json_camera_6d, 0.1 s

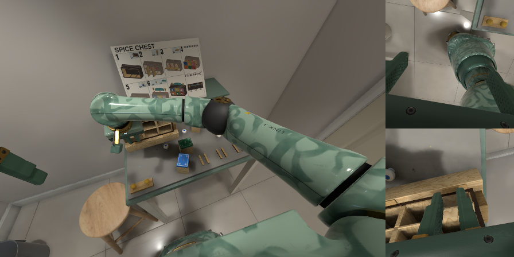R -237 47 521, -9 48 88, -94 26 -23, 20. L -327 96 211, 0 67 74, 96 -20 18, 110. Base. Head -16 48. Camera 1346, 0 -67 -74
{"right": {"position": [-0.237, 0.047, 0.521], "rotation": [0.336, 0.841, -0.424, -0.938, 0.257, -0.233], "gripper": 0.020}, "left": {"position": [-0.327, 0.096, 0.211], "rotation": [-0.273, -0.716, 0.642, 0.962, -0.205, 0.181], "gripper": 0.110}, "base": [0.000, 0.000, 0.000], "head": [-0.274, 0.840]}

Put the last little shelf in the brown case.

{"right": {"position": [-0.237, 0.046, 0.521], "rotation": [0.336, 0.840, -0.425, -0.938, 0.257, -0.233], "gripper": 0.020}, "left": {"position": [-0.327, 0.096, 0.210], "rotation": [-0.274, -0.717, 0.642, 0.962, -0.205, 0.182], "gripper": 0.110}, "base": [0.000, 0.000, 0.000], "head": [-0.271, 0.840]}
